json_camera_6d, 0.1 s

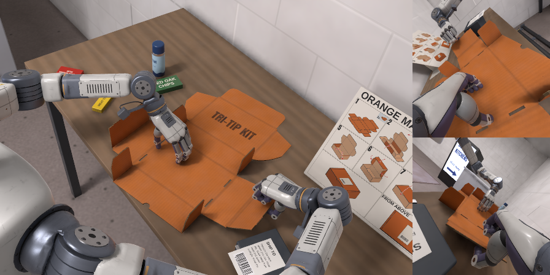R 135 172 1109, -38 42 82, -69 -72 4, 12, tips 16 16 107, 21 42 63, 6 43 74, -10 40 66, -22 39 60. L -111 45 1263, -6 68 73, -79 -48 39, 69, tips 15 -4 125, 21 -87 125, 4 -89 125, -13 -90 122, -28 -91 108. Base. Camera 1798, 7 -68 -73
{"right": {"position": [0.135, 0.172, 1.109], "rotation": [-0.610, 0.554, -0.567, -0.694, -0.718, 0.045], "gripper": 0.012, "thumb": [0.016, 0.016, 0.107], "index": [0.021, 0.042, 0.063], "middle": [0.006, 0.043, 0.074], "ring": [-0.010, 0.040, 0.066], "little": [-0.022, 0.039, 0.060]}, "left": {"position": [-0.111, 0.045, 1.263], "rotation": [-0.615, 0.554, -0.562, -0.787, -0.482, 0.385], "gripper": 0.069, "thumb": [0.015, -0.004, 0.125], "index": [0.021, -0.087, 0.125], "middle": [0.004, -0.089, 0.125], "ring": [-0.013, -0.090, 0.122], "little": [-0.028, -0.091, 0.108]}, "base": [0.000, 0.000, 0.000]}

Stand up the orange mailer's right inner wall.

{"right": {"position": [0.132, 0.165, 1.108], "rotation": [-0.610, 0.553, -0.568, -0.676, -0.737, 0.009], "gripper": 0.012, "thumb": [0.016, 0.016, 0.107], "index": [0.021, 0.042, 0.064], "middle": [0.006, 0.043, 0.073], "ring": [-0.010, 0.040, 0.065], "little": [-0.021, 0.039, 0.059]}, "left": {"position": [-0.112, 0.048, 1.266], "rotation": [-0.614, 0.553, -0.564, -0.788, -0.478, 0.388], "gripper": 0.050, "thumb": [0.015, -0.013, 0.125], "index": [0.021, -0.084, 0.125], "middle": [0.004, -0.087, 0.125], "ring": [-0.013, -0.090, 0.122], "little": [-0.028, -0.091, 0.108]}, "base": [0.000, 0.000, 0.000]}
